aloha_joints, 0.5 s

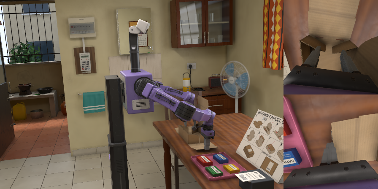R joints 58 55 94 103 -84 -88 74, 439 -235 785, -5 2 -100, -3 100 2, 0. L joints 63 42 96 103 -83 -99 -2, 461 139 834, 2 0 -100, 100 -8 2, 60. Torso joints 783. Base. Camera -240 -1903 1476, 16 97 -18, 98 -17 -6
[1.100, 0.734, 1.673, 1.806, -1.444, -1.727, -0.039, 0.64, 1.012, 0.961, 1.647, 1.801, -1.471, -1.543, 1.293, 0.00, 0.783, 0.000, 0.000, 0.000]

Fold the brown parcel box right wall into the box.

[1.079, 0.723, 1.670, 1.763, -1.454, -1.703, -0.076, 0.65, 0.903, 1.086, 1.801, 1.765, -1.153, -1.268, 0.830, 0.00, 0.782, 0.000, 0.000, 0.000]
